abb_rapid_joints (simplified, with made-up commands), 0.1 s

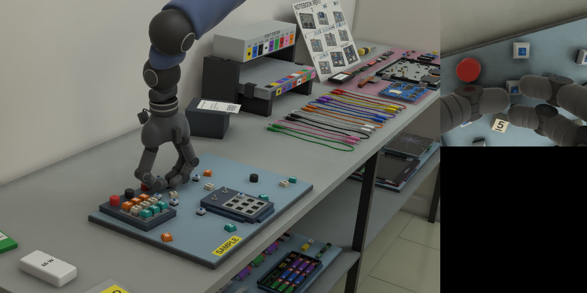R joints 105 -3 -127 84 -61 19 -75, 768 120 26, -3 -12 -99, -33 -94 12, 2, tips 0 -16 159, 15 14 160, -15 5 158. Torso joints 684. Base. Camera 38 1236 654, 44 -82 -37, -86 -50 7
MoveAbsJ [104.6,-3.0,-127.0,84.1,-60.8,19.3,-74.5], v10, fine, tool0;
g_MoveTo 2.5;
Set_thumb [0.0,-15.6,158.6];
Set_index [15.2,13.7,160.5];
Set_middle [-15.2,5.0,157.9];
Set_torso [684.0];
Set_base [0.0,0.0,0.0];

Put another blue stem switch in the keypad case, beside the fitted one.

MoveAbsJ [105.2,-2.8,-126.6,84.5,-61.2,19.6,-74.4], v30, fine, tool0;
g_MoveTo 0.0;
Set_thumb [0.0,-11.4,155.6];
Set_index [15.2,8.2,157.4];
Set_middle [-15.2,4.8,157.6];
Set_base [0.0,-0.1,0.0];
